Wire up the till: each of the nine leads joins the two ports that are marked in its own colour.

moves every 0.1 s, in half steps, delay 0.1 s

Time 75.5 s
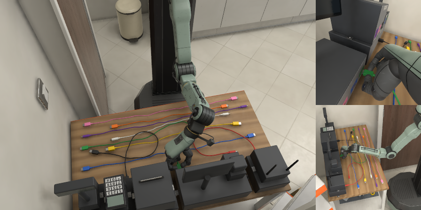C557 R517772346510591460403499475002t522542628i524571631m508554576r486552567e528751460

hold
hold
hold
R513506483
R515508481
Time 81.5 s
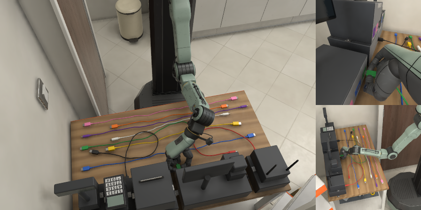C557 R517773343510585449402499480001t519542627i524571630m508554575r486552567e528753463

R511500486
R515500483
R517500483
hold
hold
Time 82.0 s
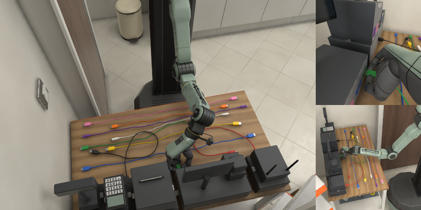C557 R517773343510585448402499480001t518543627i524571630m508554575r486552567e528753463

R508500492
R500498498t507519491i504479488m500499503r500499502
R498500498t505506498i501493496m500499507r500497507
R498498498t504499501i500500499m500499511r500498507
Rt504494502i499506500m500501509r500499507
R498500496t504492502i499508500m500500503r500499507
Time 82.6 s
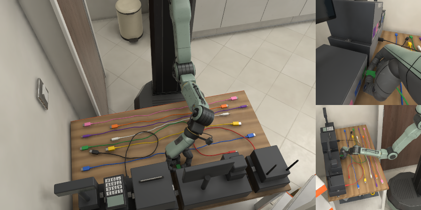C557 R517773343510585448402499479002t520541628i524572631m508553583r487549573e528753463

Rt502492501i499508500m500500503r500499506
Rt500497500i499503500m500499503r500500503
Rt499501499i500499500
R500500502
R497498514508500502500
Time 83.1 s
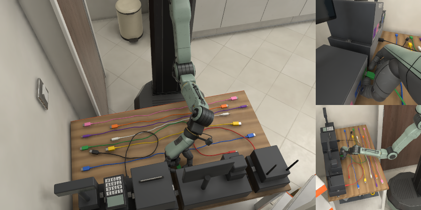C557 R516773343510585449402499479013t523533629i523579631m508552589r487548580e528753463

R495496528514502501500
R495492532516502501500
R495496530516502501500
R495498518510500502500
hold
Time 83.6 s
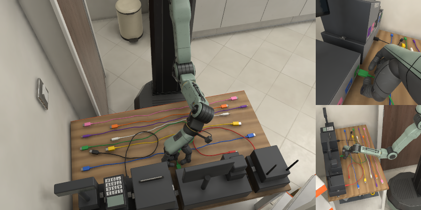C557 R515772350508590458402500481012t522534628i523578630m508552590r487549580e528753463

R500500500502500500500
hold
hold
R502506502
R502508502t500501500i500498500
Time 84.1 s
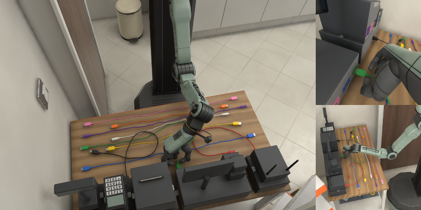C557 R515772350508591460402500480012t522534628i523578631m508552590r487549580e528753463

Rt500504500i501495500
R500502500
Rt500503500i501495500
Rt500502500i500495500
Ri500495500
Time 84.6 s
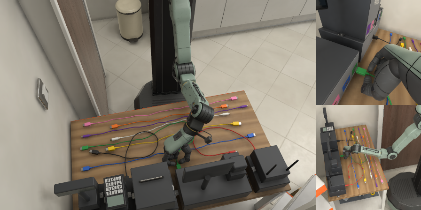C557 R515774351508591460402500480006t522538628i524573631m508552590r487549580e528753463

Rt500502500i501495500
Rt500503500i501495500
Rt500504500i501495500
Rt500504500i500495500
Rt501509496i502492495m500500498r500500498
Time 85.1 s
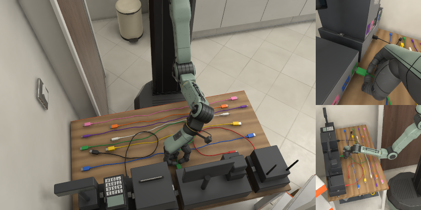C557 R515774351508591460402500480000t522541629i525566631m508552590r487549580e528753463

Rt503519490i504482488m500499496r500500496
Rt502515491i503485490
R504496496t502516491i503484490m500500496r500500496
R506492494t503517491i504484490m500500496r500500497
R506492490t503518490i504483489m500500496r500500497
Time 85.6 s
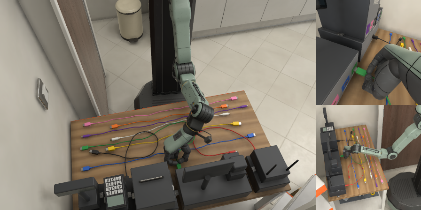C557 R515774351508591460402500481000t522544628i525563631m508552585r487549576e528753463

R505496484i504482488m500500497r500501497
R507496480t503519489i504481487m500501497
R509496476
R511496472t504520488i505480486m500501498r500501498
R515494467
